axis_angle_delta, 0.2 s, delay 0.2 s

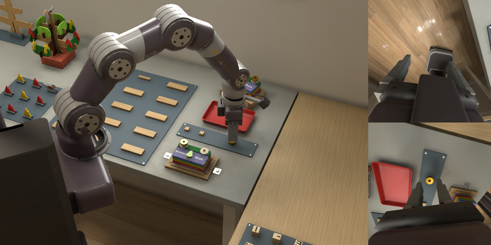R 110 -625 48, 0 0 -100, -92 38 0, 36. L 451 236 100, 0 0 -100, 0 -100 0, 94. Base. Camera -987 -96 1235, 69 -24 -69, -35 -94 -3

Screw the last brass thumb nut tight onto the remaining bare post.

right position: 0.0 0.0 -2.8
left position: 0.0 0.0 0.0; rotation: -0.72 -0.69 0.00 0.1
base: 0.0 0.0 0.0
